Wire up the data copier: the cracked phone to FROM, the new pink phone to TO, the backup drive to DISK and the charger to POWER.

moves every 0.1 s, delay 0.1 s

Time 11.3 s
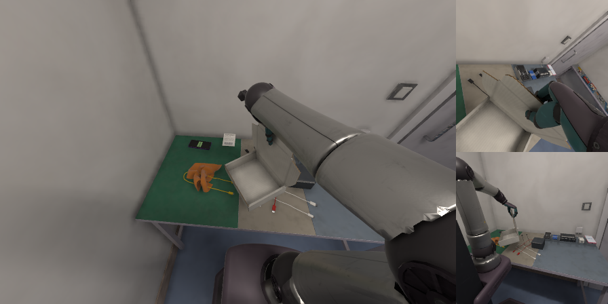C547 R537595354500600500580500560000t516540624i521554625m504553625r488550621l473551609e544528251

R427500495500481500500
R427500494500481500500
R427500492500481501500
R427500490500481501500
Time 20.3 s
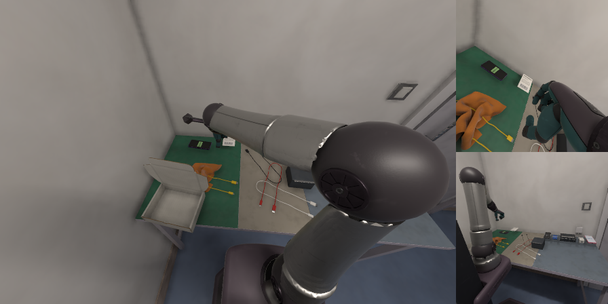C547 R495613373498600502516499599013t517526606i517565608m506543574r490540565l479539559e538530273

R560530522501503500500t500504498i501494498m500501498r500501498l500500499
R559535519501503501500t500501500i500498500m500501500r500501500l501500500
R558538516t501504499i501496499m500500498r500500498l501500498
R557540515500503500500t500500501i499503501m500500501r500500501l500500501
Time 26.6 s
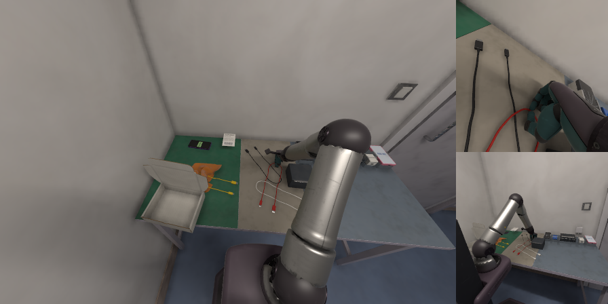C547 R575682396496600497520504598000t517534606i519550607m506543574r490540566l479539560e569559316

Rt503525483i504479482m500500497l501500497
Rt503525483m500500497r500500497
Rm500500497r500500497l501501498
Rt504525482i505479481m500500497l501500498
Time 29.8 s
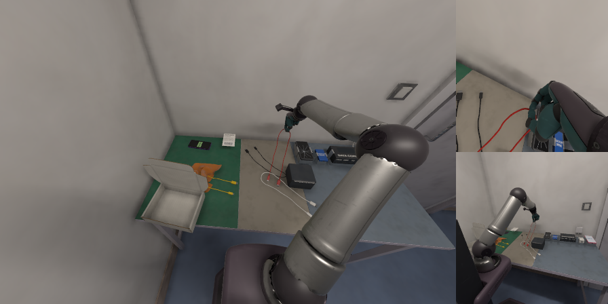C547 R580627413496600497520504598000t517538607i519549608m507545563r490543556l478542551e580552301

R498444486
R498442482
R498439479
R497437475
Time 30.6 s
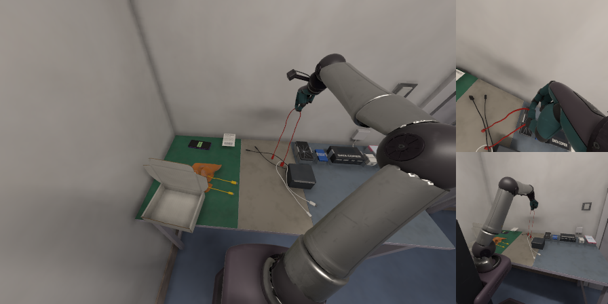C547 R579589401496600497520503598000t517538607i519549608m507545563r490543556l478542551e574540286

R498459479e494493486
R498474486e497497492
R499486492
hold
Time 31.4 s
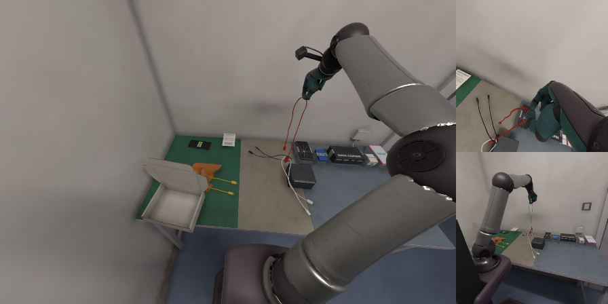C547 R578574394496600497520504598000t517538607i519549608m507545563r490543556l478542551e571537280

hold
hold
hold
hold
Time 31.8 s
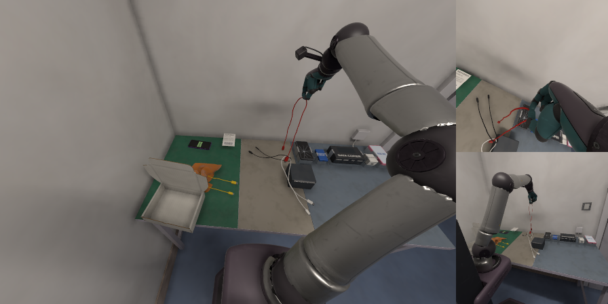C547 R578574394496600497520504598000t517538607i519549608m507545563r490543556l478542551e571537280

hold
hold
hold
hold
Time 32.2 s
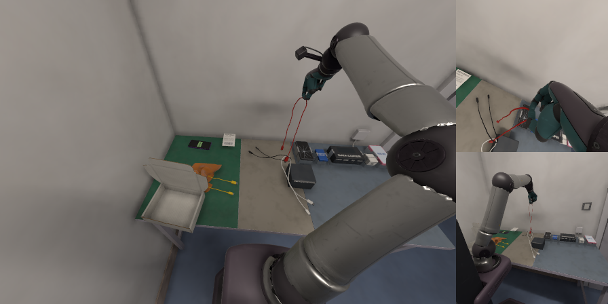C547 R578574394496600497520504598000t517538607i519549608m507545563r490543556l478542551e571537280

hold
hold
hold
hold
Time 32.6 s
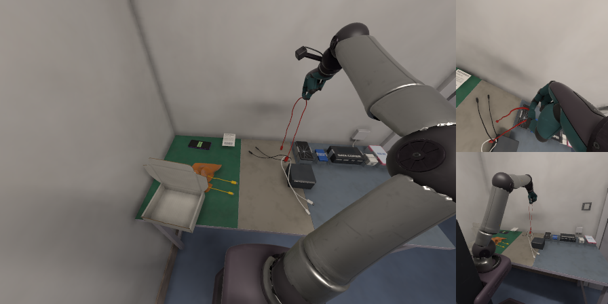C547 R578574394496600497520504598000t517538607i519549608m507545563r490543556l478542551e571537280

hold
hold
hold
hold
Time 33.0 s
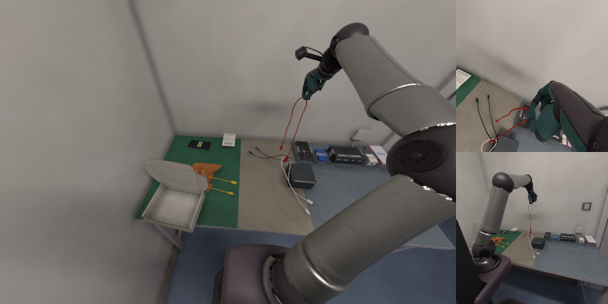C547 R578574394496600497520504598000t517538607i519549608m507545563r490543556l478542551e571537280

hold
hold
hold
hold
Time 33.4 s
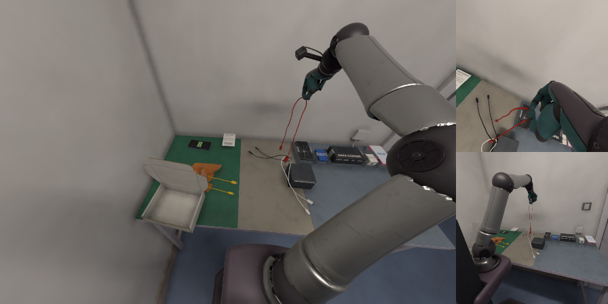C547 R578574394496600497520504598000t517538607i519549608m507545563r490543556l478542551e571537280

hold
Re496498500
Re490496501
Re483495501
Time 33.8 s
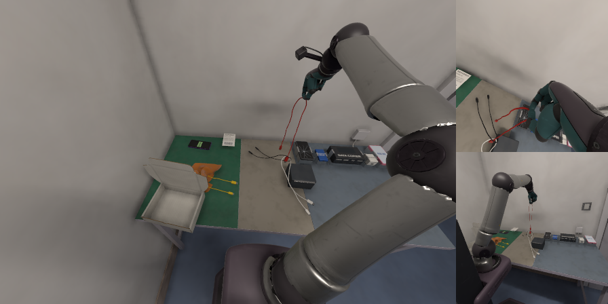C547 R578574394496600497520504598000t517538607i519549608m507545563r490543556l478542551e571537280

Re480494502
Re479495502
Re480495503
Re480496503
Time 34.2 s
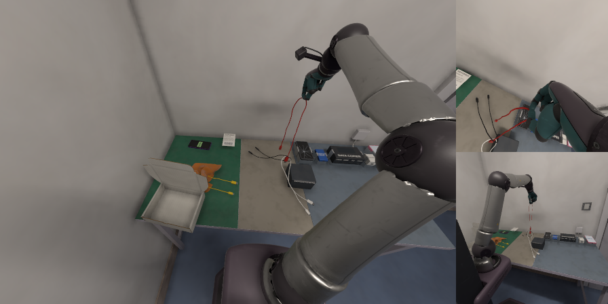C547 R578574394496600497520504598000t517538607i519549608m507545563r490543556l478542551e565535281

Re481497504
Re481497504
Re482498504
Re482498505
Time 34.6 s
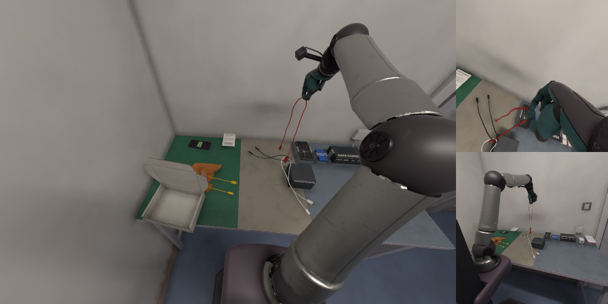C547 R578574394496600497520504598000t517538607i519549608m507545563r490543556l478542551e559534282

R499499496e483498502
R494499489e484496493
R488499480
R480499468
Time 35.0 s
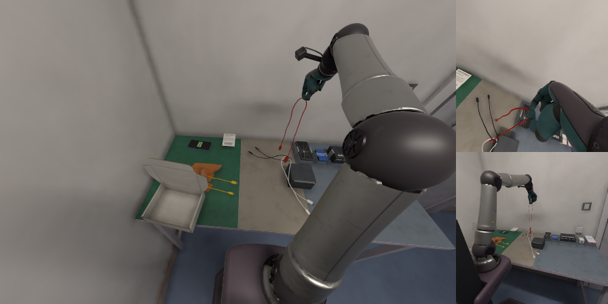C547 R577574393496600497520504598000t517538607i519549608m507545563r490543556l478542551e553533282

R474499460
R470500454
R467499452
R467500451
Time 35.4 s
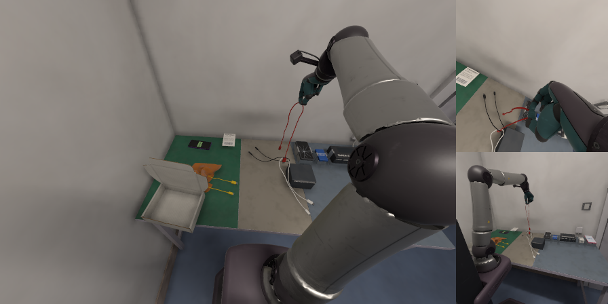C547 R570574382496600497520503598000t517538607i519549608m507545563r490543556l478542551e548530270

R467500450
R467500450
R467500450
R468499452
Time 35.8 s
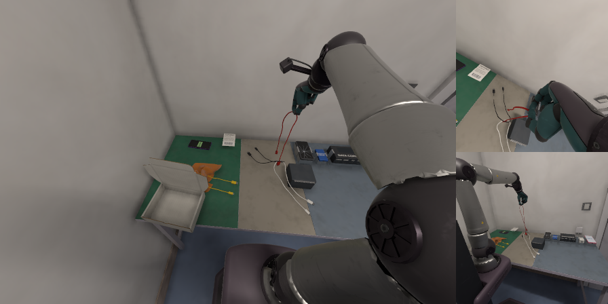C547 R559574366496600498520503598000t517538607i519549608m507545563r490543556l478542551e542528253

R471499455
R475499462
R481500471
R489500482
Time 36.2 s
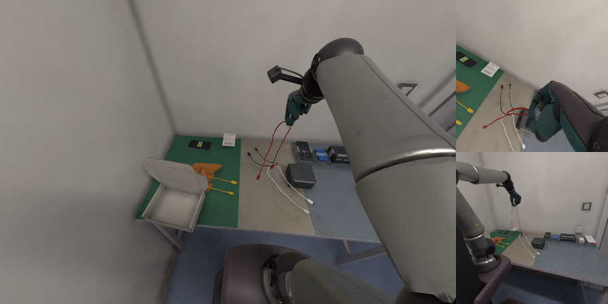C547 R549574352496600498520503598000t517538607i519549608m507545563r490543556l478542551e537530239

hold
hold
hold
hold
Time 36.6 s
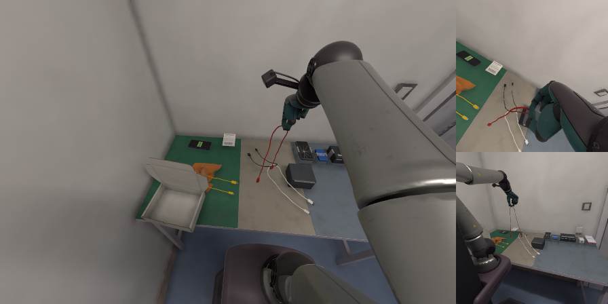C547 R546574348496600497520504598000t517538607i519549608m507545563r490543556l478542551e536531234

hold
hold
R502500500
hold
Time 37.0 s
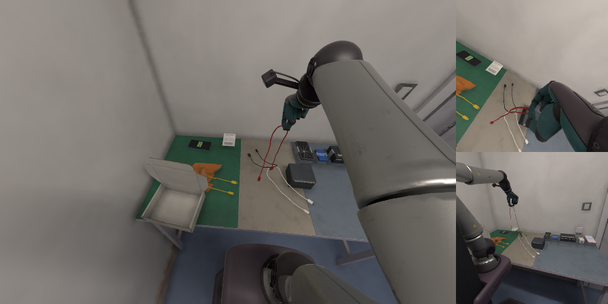C547 R546574348496600497520504598000t517538607i519549608m507545563r490543556l478542551e536531234

hold
hold
hold
hold
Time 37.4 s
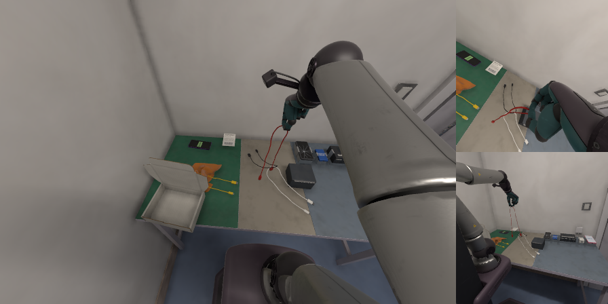C547 R547574348496600497520504598000t517538607i519549608m507545563r490543556l478542551e536531234

hold
hold
hold
hold
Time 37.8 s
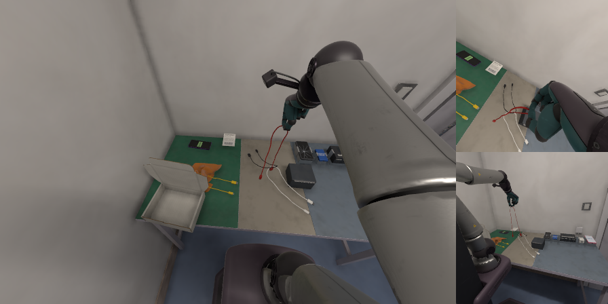C547 R547574348496600497520504598000t517538607i519549608m507545563r490543556l478542551e536531234

hold
hold
hold
hold
